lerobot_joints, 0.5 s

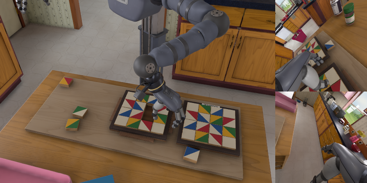R joints 101 49 -79 124 72 -92 73, 484 -157 263, 0 0 -100, 100 0 0, 96, tips 15 -12 123, 21 106 124, 4 106 125, -13 107 122, -28 104 102. L joints 81 82 -89 91 65 -101 128, 411 599 78, 5 -10 -99, 49 -87 11, 54, tips 15 -12 124, 24 -81 125, 7 -82 125, -10 -40 66, -21 -39 60. Torso joints 757. Base. Camera 873 974 754, -49 -55 -68, -75 67 0
{"right_j1.pos": 101.5, "right_j2.pos": 49.5, "right_j3.pos": -79.1, "right_j4.pos": 124.2, "right_j5.pos": 71.5, "right_j6.pos": -91.9, "right_j7.pos": 72.9, "right_grip.pos": 100, "right_thumb_x.pos": 14.9, "right_thumb_y.pos": -12.0, "right_thumb_z.pos": 123.1, "right_index_x.pos": 21.1, "right_index_y.pos": 105.6, "right_index_z.pos": 124.2, "right_middle_x.pos": 3.9, "right_middle_y.pos": 106.3, "right_middle_z.pos": 125.3, "right_ring_x.pos": -12.5, "right_ring_y.pos": 106.7, "right_ring_z.pos": 121.6, "right_little_x.pos": -28.2, "right_little_y.pos": 104.4, "right_little_z.pos": 102.2, "left_j1.pos": 80.7, "left_j2.pos": 82.1, "left_j3.pos": -89.3, "left_j4.pos": 91.3, "left_j5.pos": 64.6, "left_j6.pos": -101.1, "left_j7.pos": 127.8, "left_grip.pos": 57, "left_thumb_x.pos": 14.5, "left_thumb_y.pos": -12.1, "left_thumb_z.pos": 124.5, "left_index_x.pos": 24.1, "left_index_y.pos": -81.3, "left_index_z.pos": 125.5, "left_middle_x.pos": 6.6, "left_middle_y.pos": -81.5, "left_middle_z.pos": 125.4, "left_ring_x.pos": -9.8, "left_ring_y.pos": -40.5, "left_ring_z.pos": 65.8, "left_little_x.pos": -21.4, "left_little_y.pos": -38.7, "left_little_z.pos": 59.8, "t1.pos": 756.8, "forward.pos": 0.0, "left.pos": 0.0, "turn_left.pos": 0.0}

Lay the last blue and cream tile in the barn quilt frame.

{"right_j1.pos": 101.4, "right_j2.pos": 49.5, "right_j3.pos": -79.2, "right_j4.pos": 124.2, "right_j5.pos": 71.5, "right_j6.pos": -91.8, "right_j7.pos": 72.9, "right_grip.pos": 100, "right_thumb_x.pos": 14.9, "right_thumb_y.pos": -12.0, "right_thumb_z.pos": 123.1, "right_index_x.pos": 21.1, "right_index_y.pos": 105.6, "right_index_z.pos": 124.2, "right_middle_x.pos": 3.9, "right_middle_y.pos": 106.3, "right_middle_z.pos": 125.3, "right_ring_x.pos": -12.6, "right_ring_y.pos": 106.7, "right_ring_z.pos": 121.6, "right_little_x.pos": -28.2, "right_little_y.pos": 104.3, "right_little_z.pos": 102.2, "left_j1.pos": 82.5, "left_j2.pos": 78.8, "left_j3.pos": -94.1, "left_j4.pos": 69.3, "left_j5.pos": 59.4, "left_j6.pos": -90.5, "left_j7.pos": 110.2, "left_grip.pos": 57, "left_thumb_x.pos": 14.5, "left_thumb_y.pos": -11.9, "left_thumb_z.pos": 124.4, "left_index_x.pos": 24.1, "left_index_y.pos": -81.5, "left_index_z.pos": 125.5, "left_middle_x.pos": 6.6, "left_middle_y.pos": -81.7, "left_middle_z.pos": 125.4, "left_ring_x.pos": -9.9, "left_ring_y.pos": -40.4, "left_ring_z.pos": 65.3, "left_little_x.pos": -21.2, "left_little_y.pos": -38.6, "left_little_z.pos": 59.9, "t1.pos": 757.2, "forward.pos": 0.0, "left.pos": 0.0, "turn_left.pos": 0.0}
